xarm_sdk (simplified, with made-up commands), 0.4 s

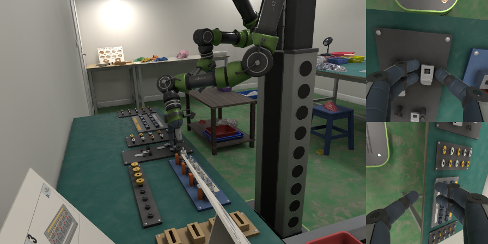R 224 -198 189, 47 7 -88, 87 12 48, 26, tips 0 -22 145, 12 21 147, -12 21 147. L 421 49 24, 0 -4 -100, 4 100 -4, 24, tips 0 21 146, 12 -20 147, -12 -20 147. Base. Camera 707 1006 450, -30 -90 -31, -94 33 -6
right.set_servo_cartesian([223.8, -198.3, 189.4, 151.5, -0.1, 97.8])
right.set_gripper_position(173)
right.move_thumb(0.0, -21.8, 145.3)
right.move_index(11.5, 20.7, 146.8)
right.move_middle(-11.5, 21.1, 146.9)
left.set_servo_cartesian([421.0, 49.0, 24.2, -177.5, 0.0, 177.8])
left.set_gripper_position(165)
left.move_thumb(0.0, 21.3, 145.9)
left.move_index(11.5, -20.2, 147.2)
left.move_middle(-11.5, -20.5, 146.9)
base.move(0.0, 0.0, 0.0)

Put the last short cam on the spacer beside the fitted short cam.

right.set_servo_cartesian([223.8, -198.2, 189.4, 151.5, 0.0, 97.8])
right.set_gripper_position(172)
right.move_index(11.5, 20.4, 146.7)
right.move_middle(-11.5, 20.8, 146.9)
left.set_servo_cartesian([420.9, 49.1, 24.5, -177.5, 0.0, 177.8])
left.set_gripper_position(6)
left.move_thumb(0.0, 15.4, 145.1)
left.move_index(11.5, -14.5, 146.4)
left.move_middle(-11.5, -14.8, 146.1)
